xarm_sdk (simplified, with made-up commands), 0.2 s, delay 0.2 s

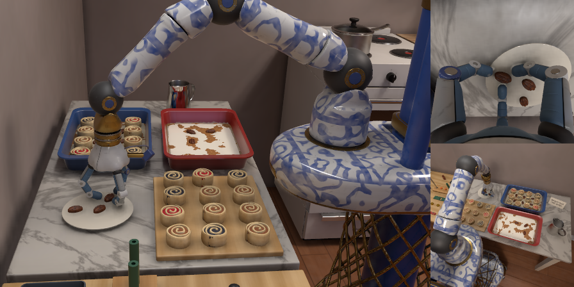R 615 44 9, 0 0 -100, 52 85 0, 37, tips 0 -26 132, 23 13 132, -23 13 132. Base. Camera 539 1087 631, -14 -90 -41, -99 14 5
arm.set_servo_cartesian([614.7, 43.5, 9.0, -179.8, 0.0, 148.4])
arm.set_gripper_position(221)
arm.move_thumb(0.0, -26.4, 132.3)
arm.move_index(23.1, 12.8, 132.0)
arm.move_middle(-23.1, 13.4, 131.9)
base.move(0.0, 0.0, 0.0)

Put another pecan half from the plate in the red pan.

arm.set_servo_cartesian([614.6, 43.2, 7.6, -179.8, 0.1, 148.4])
arm.set_gripper_position(206)
arm.move_thumb(0.0, -24.4, 133.3)
arm.move_index(21.1, 12.8, 132.9)
arm.move_middle(-21.1, 12.4, 132.9)
